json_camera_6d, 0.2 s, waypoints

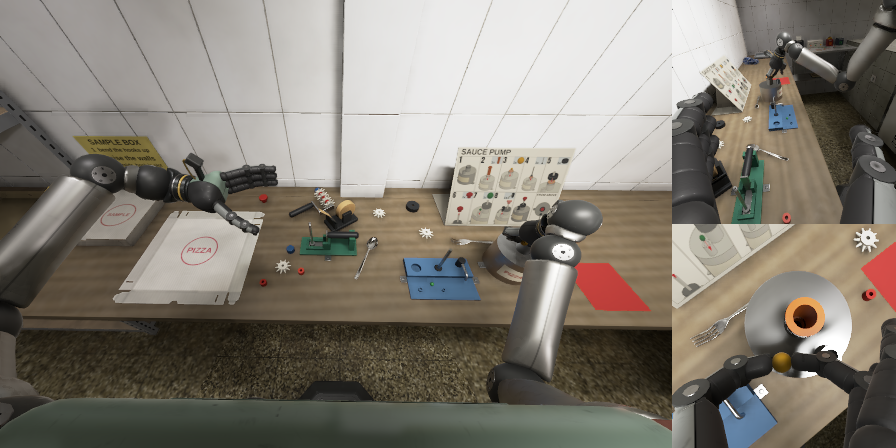R 558 57 664, 33 29 90, 82 39 -43, 14, tips 0 -19 129, 23 92 138, 0 13 130, -23 92 138. L -165 -53 496, 99 15 5, -10 85 -52, 126, tips 0 76 145, 23 -74 147, 0 -74 147, -23 -74 147. Base. Camera 1559, 0 -65 -76
{"right": {"position": [0.558, 0.057, 0.664], "rotation": [0.473, -0.874, 0.109, 0.817, 0.389, -0.425], "gripper": 0.014, "thumb": [0.000, -0.019, 0.129], "index": [0.023, 0.092, 0.138], "middle": [0.000, 0.013, 0.130], "ring": [-0.023, 0.092, 0.138]}, "left": {"position": [-0.165, -0.053, 0.496], "rotation": [0.124, -0.512, -0.850, -0.101, 0.845, -0.524], "gripper": 0.126, "thumb": [0.000, 0.076, 0.145], "index": [0.023, -0.074, 0.147], "middle": [0.000, -0.074, 0.147], "ring": [-0.023, -0.074, 0.147]}, "base": [0.000, 0.000, 0.000]}

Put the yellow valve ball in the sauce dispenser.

{"right": {"position": [0.591, 0.039, 0.664], "rotation": [0.500, -0.856, 0.134, 0.806, 0.402, -0.435], "gripper": 0.000, "thumb": [0.000, -0.017, 0.127], "index": [0.023, 0.092, 0.137], "middle": [0.000, 0.010, 0.128], "ring": [-0.023, 0.097, 0.134]}, "left": {"position": [-0.165, -0.053, 0.496], "rotation": [0.124, -0.511, -0.850, -0.101, 0.846, -0.524], "gripper": 0.126, "thumb": [0.000, 0.076, 0.145], "index": [0.023, -0.074, 0.147], "middle": [0.000, -0.074, 0.147], "ring": [-0.023, -0.074, 0.147]}, "base": [0.000, 0.000, 0.000]}
